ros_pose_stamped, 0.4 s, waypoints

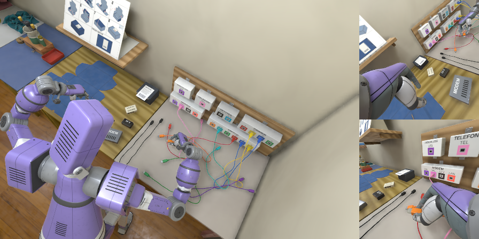R 454 -305 107, -6 62 -78, 100 10 0, 3, tips 16 35 124, 15 60 126, 7 45 63, -10 43 56. L 459 219 263, 0 -1 -100, -82 57 -1, 15, tips 15 -25 124, 15 -68 125, 6 -43 75, -10 -40 67. Base. Camera -61 -382 1251, 51 5 -86, 27 -96 10
right_pose: {position: {x: 0.4545, y: -0.3049, z: 0.1071}, orientation: {x: -0.635, y: -0.700, z: -0.219, w: 0.245}}
right_gripper: {position: 0.0030}
right_thumb: {thumb_x: 0.0159, thumb_y: 0.0346, thumb_z: 0.1243}
right_index: {index_x: 0.0155, index_y: 0.0605, index_z: 0.1256}
right_middle: {middle_x: 0.0069, middle_y: 0.0446, middle_z: 0.0630}
right_ring: {ring_x: -0.0099, ring_y: 0.0428, ring_z: 0.0556}
left_pose: {position: {x: 0.4585, y: 0.2194, z: 0.2633}, orientation: {x: 0.462, y: -0.887, z: 0.004, w: 0.001}}
left_gripper: {position: 0.0154}
left_thumb: {thumb_x: 0.0150, thumb_y: -0.0253, thumb_z: 0.1244}
left_index: {index_x: 0.0151, index_y: -0.0680, index_z: 0.1253}
left_middle: {middle_x: 0.0062, middle_y: -0.0433, middle_z: 0.0746}
left_ring: {ring_x: -0.0100, ring_y: -0.0401, ring_z: 0.0665}
base: {forward: 0.0000, left: 0.0000, turn_left: 0.000}

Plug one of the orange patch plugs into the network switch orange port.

right_pose: {position: {x: 0.4636, y: -0.3424, z: 0.1226}, orientation: {x: -0.776, y: -0.537, z: -0.271, w: 0.189}}
right_gripper: {position: 0.0000}
right_thumb: {thumb_x: 0.0169, thumb_y: 0.0472, thumb_z: 0.1204}
right_index: {index_x: 0.0174, index_y: 0.0478, index_z: 0.1217}
right_middle: {middle_x: 0.0068, middle_y: 0.0447, middle_z: 0.0629}
right_ring: {ring_x: -0.0099, ring_y: 0.0421, ring_z: 0.0563}
left_gripper: {position: 0.0157}
left_thumb: {thumb_x: 0.0152, thumb_y: -0.0246, thumb_z: 0.1247}
left_index: {index_x: 0.0156, index_y: -0.0683, index_z: 0.1258}
left_middle: {middle_x: 0.0061, middle_y: -0.0431, middle_z: 0.0745}
left_ring: {ring_x: -0.0100, ring_y: -0.0400, ring_z: 0.0666}
